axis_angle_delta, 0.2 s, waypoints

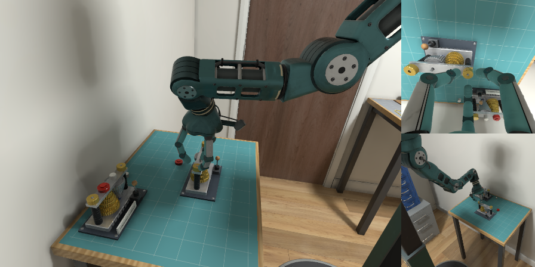R 535 10 120, 8 0 -100, 42 91 4, 35, tips 0 -25 153, 22 13 152, -22 13 153. Base. Camera 439 497 461, 16 -87 -47, -98 -20 3

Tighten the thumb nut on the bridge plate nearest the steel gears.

position: 0.2 0.0 0.1; gripper: 3.4; thumb: 0.0 0.0 0.0; index: 0.0 0.0 0.0; middle: 0.0 0.0 0.0
